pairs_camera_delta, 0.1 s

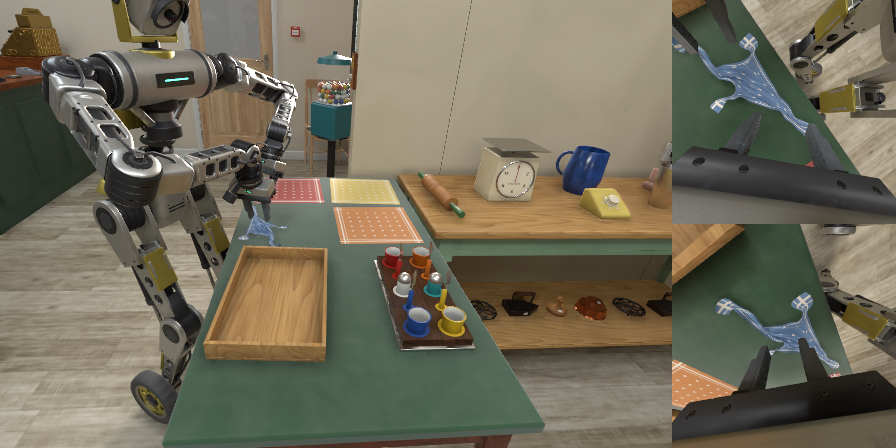R -220 -26 1048, 3 71 71, -97 -15 19, 40. L -244 -92 1179, -28 95 11, -75 -29 60, 63. Base. Camera 543, 4 -89 -46

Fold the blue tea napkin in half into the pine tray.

R: position x=-3 y=+9 z=+12 | L: position x=+0 y=+16 z=-8 rotation rx=+2.5 ry=+7.0 rz=+2.0 | base forward=+0 left=+0 turn_left=+0.0
